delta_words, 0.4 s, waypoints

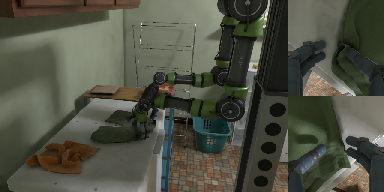R 32 617 1261, 0 100 -1, 87 0 50, 35, tips 0 -27 145, 12 25 147, -12 26 146. L -10 617 1059, 0 100 -1, -56 1 83, 36, tips 0 27 145, 12 -26 146, -12 -26 146. Base. Camera 1496, 1 36 93, 100 -2 0

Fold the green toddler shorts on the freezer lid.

R right 6 up 38 away 6 ccw 1t500500500i500501500m500500500 L right 40 up 10 near 38 tipaway 1t500500500i500500500m500500500 B500500500
